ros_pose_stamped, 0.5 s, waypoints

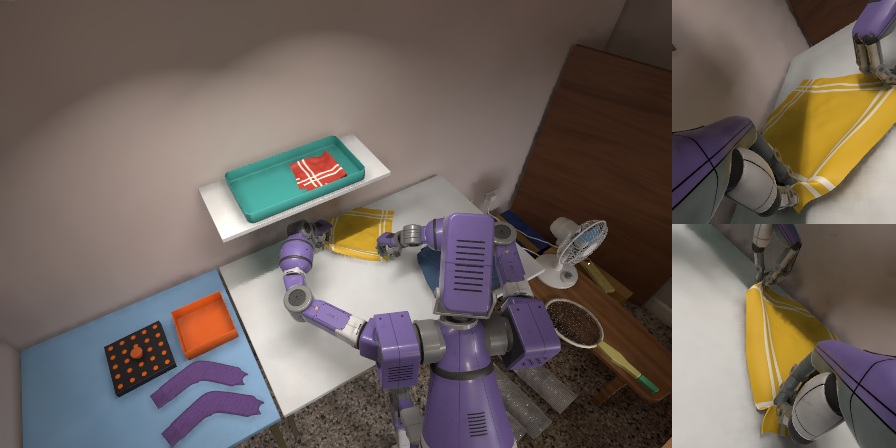R 582 106 13, 0 0 -100, 80 60 0, 0, tips 16 50 118, 21 59 124, 4 54 121, -13 58 122. L 664 333 43, 11 -9 -99, -74 66 -14, 0, tips 16 -39 125, 22 -52 126, 9 -52 126, -13 -47 122. Base. Camera -418 371 1329, 67 -5 -74, -11 -99 -3
right_pose: {position: {x: 0.5818, y: 0.1061, z: 0.0135}, orientation: {x: 0.447, y: 0.894, z: 0.002, w: 0.001}}
right_gripper: {position: 0.0000}
right_thumb: {thumb_x: 0.0159, thumb_y: 0.0500, thumb_z: 0.1176}
right_index: {index_x: 0.0210, index_y: 0.0589, index_z: 0.1238}
right_middle: {middle_x: 0.0040, middle_y: 0.0539, middle_z: 0.1212}
right_ring: {ring_x: -0.0126, ring_y: 0.0582, ring_z: 0.1218}
left_pose: {position: {x: 0.6638, y: 0.3330, z: 0.0433}, orientation: {x: -0.410, y: 0.909, z: -0.064, w: 0.029}}
left_gripper: {position: 0.0000}
left_thumb: {thumb_x: 0.0157, thumb_y: -0.0386, thumb_z: 0.1248}
left_index: {index_x: 0.0222, index_y: -0.0516, index_z: 0.1261}
left_middle: {middle_x: 0.0087, middle_y: -0.0517, middle_z: 0.1261}
left_ring: {ring_x: -0.0126, ring_y: -0.0468, ring_z: 0.1217}
base: {forward: 0.0000, left: 0.0000, turn_left: 0.000}

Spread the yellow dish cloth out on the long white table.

right_pose: {position: {x: 0.5801, y: 0.1054, z: 0.0115}, orientation: {x: 0.447, y: 0.894, z: 0.000, w: 0.000}}
right_thumb: {thumb_x: 0.0168, thumb_y: 0.0555, thumb_z: 0.1162}
right_index: {index_x: 0.0206, index_y: 0.0457, index_z: 0.1211}
right_middle: {middle_x: 0.0046, middle_y: 0.0507, middle_z: 0.1228}
right_ring: {ring_x: -0.0126, ring_y: 0.0510, ring_z: 0.1217}
left_pose: {position: {x: 0.6642, y: 0.3334, z: 0.0431}, orientation: {x: -0.410, y: 0.909, z: -0.064, w: 0.029}}
left_thumb: {thumb_x: 0.0202, thumb_y: -0.0788, thumb_z: 0.1020}
left_index: {index_x: 0.0178, index_y: -0.0260, index_z: 0.1128}
left_middle: {middle_x: 0.0046, middle_y: -0.0385, middle_z: 0.1190}
left_ring: {ring_x: -0.0126, ring_y: -0.0475, ring_z: 0.1217}
base: {forward: 0.0000, left: 0.0001, turn_left: 0.000}
